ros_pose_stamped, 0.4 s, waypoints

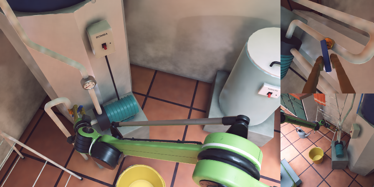R 320 1064 736, 63 58 -52, -17 75 64, 16. Camera -55 606 1676, 49 19 -85, 32 -95 -3
pose: {position: {x: 0.3204, y: 1.0637, z: 0.7361}, orientation: {x: 0.041, y: 0.870, z: 0.349, w: 0.345}}
gripper: {position: 0.0165}

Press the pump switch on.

pose: {position: {x: 0.3195, y: 1.0641, z: 0.7383}, orientation: {x: 0.043, y: 0.869, z: 0.352, w: 0.344}}
gripper: {position: 0.0384}
